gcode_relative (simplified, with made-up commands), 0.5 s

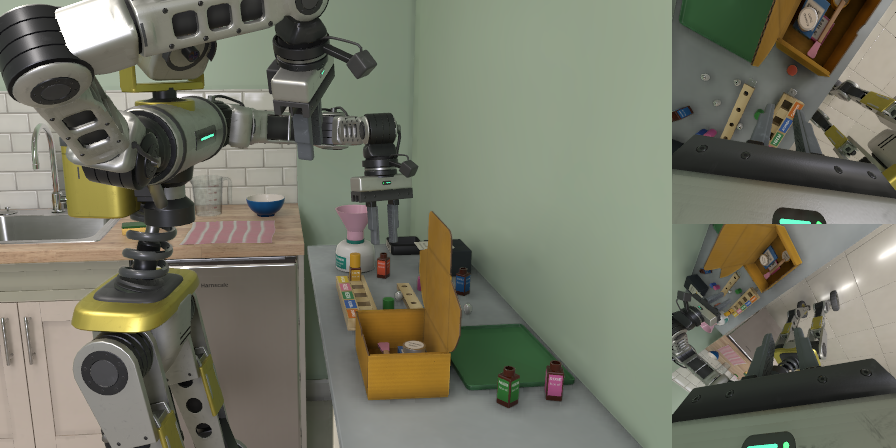R 336 -258 1248, 0 43 -91, -18 -89 -42, 28. L 424 106 1018, 7 -14 -99, -88 -47 0, 28. Base. Camera 471 -1163 1366, -11 96 -25, 99 11 0

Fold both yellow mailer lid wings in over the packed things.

T1 G91 G1 X46.4 Y8.1 Z-36.7 A30.2 B13.7 C-17.2 S28.3
T2 G91 G1 X63.7 Y-24.0 Z15.5 A0.9 B0.5 C-16.0 S27.6
